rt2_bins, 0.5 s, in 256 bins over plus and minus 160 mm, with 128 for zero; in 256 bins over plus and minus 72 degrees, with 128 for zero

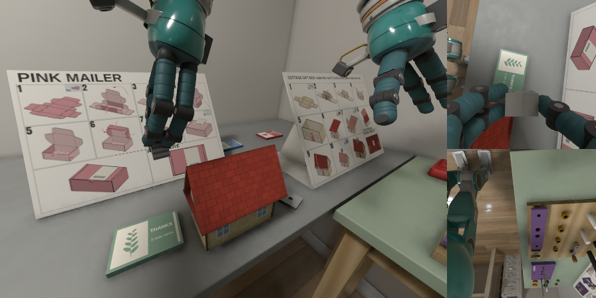R 248 -375 999, -49 0 -87, 1 -100 -1, 126, tips 0 -102 126, 12 102 129, -12 102 129. L 407 -49 986, 6 35 -94, 99 10 10, 27, tips 0 22 145, 12 -22 147, -12 -22 147. Base. Head -27 25. Camera 190 -42 1049, 81 -41 -42, -45 -89 0

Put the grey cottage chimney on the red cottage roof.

0 128 128 128 128 128 128 0 128 128 128 128 128 128 128 128 128 94 52 145 128 128 116 230 128 128 128 128 128 128 128 128 128 128 128 128 128 128
